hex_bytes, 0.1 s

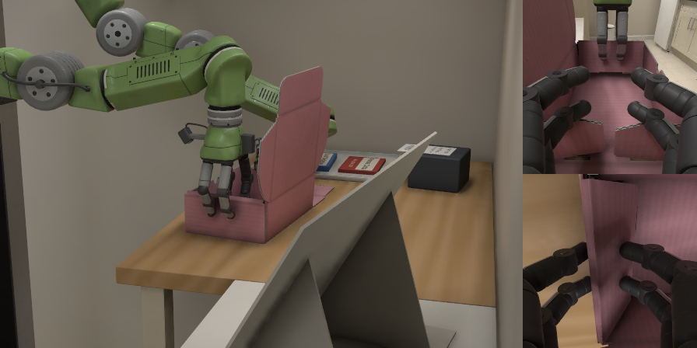R -60 410 1341, 1 100 3, 41 -3 91, 24, tips 18 -23 145, 18 17 144, -18 17 144, -18 -23 145. L 26 372 1526, -40 13 -91, -91 2 41, 37, tips 19 26 146, 18 -26 147, -18 -26 147, -18 26 147. Base. Camera 464, 0 25 97, 100 0 0

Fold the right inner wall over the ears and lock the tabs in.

7FB7F482E82E7F9807F128008217F78007E47F58007DF7F58008217FA800800800800800800B4D800800800800800800800800800800800800800800800
